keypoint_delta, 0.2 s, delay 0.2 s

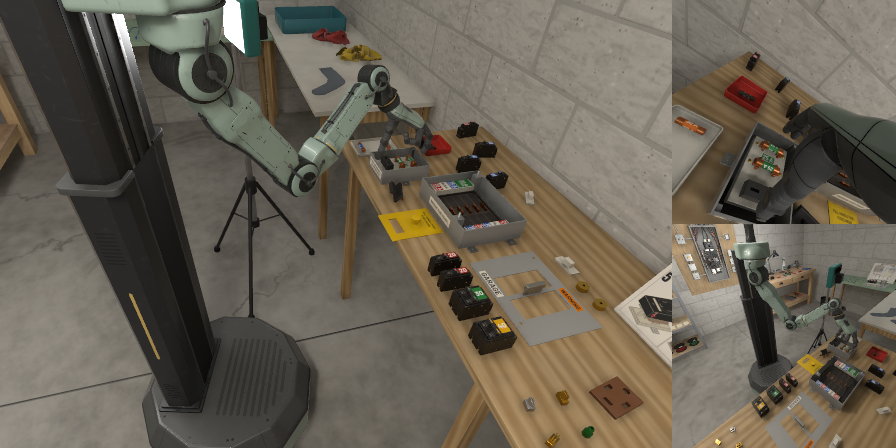R 239 642 1145, 0 100 0, 99 0 15, 115, tips 20 -12 148, 30 124 150, 8 123 150, -13 48 80. Base. Camera 735, 3 65 76, 100 -4 0

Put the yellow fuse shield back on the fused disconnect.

R503488442529500501472500499t499514501i500483501m500482500r500500500 B500500500
